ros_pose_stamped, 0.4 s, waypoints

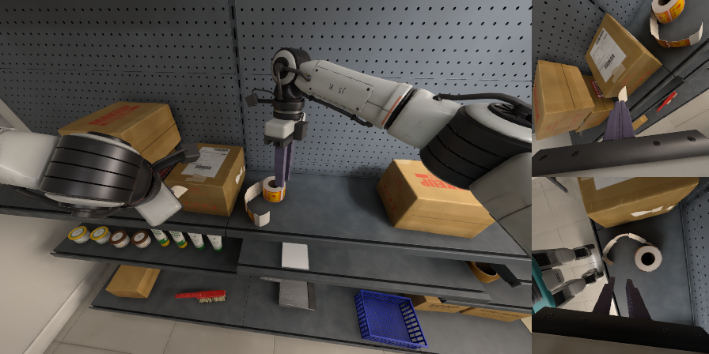R 518 -9 1048, -14 0 -99, 90 -41 -13, 26. L 425 264 1069, 58 32 -74, -42 -67 -62, 0. Base. Head 5 41. Camera 154 7 1371, 75 6 -66, 8 -100 0
right_pose: {position: {x: 0.5180, y: -0.0087, z: 1.0485}, orientation: {x: -0.836, y: -0.544, z: 0.059, w: 0.040}}
right_gripper: {position: 0.0260}
left_pose: {position: {x: 0.4246, y: 0.2641, z: 1.0685}, orientation: {x: -0.881, y: 0.310, z: -0.237, w: 0.267}}
left_gripper: {position: 0.0000}
base: {forward: 0.0000, left: 0.0000, turn_left: 0.000}
head: {pan: 0.080, tilt: 0.719}

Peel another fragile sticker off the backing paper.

right_pose: {position: {x: 0.5040, y: 0.0403, z: 1.0185}, orientation: {x: -0.920, y: -0.390, z: 0.035, w: 0.020}}
left_pose: {position: {x: 0.4266, y: 0.3646, z: 1.0685}, orientation: {x: -0.856, y: 0.362, z: -0.185, w: 0.320}}
head: {pan: 0.079, tilt: 0.718}
